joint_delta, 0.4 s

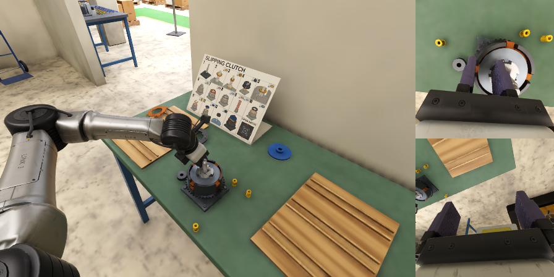R joints 129 7 -104 66 -52 99 -123, 534 1 436, 0 0 -100, 0 -100 0, 94. L joints 98 92 -103 125 -113 71 50, 416 485 127, 40 13 -91, 24 -97 -3, 29. Torso joints 305. Base. Camera 203 72 613, 39 65 -65, 86 -52 0

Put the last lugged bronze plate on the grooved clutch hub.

L527503551501546559480500 B500500500
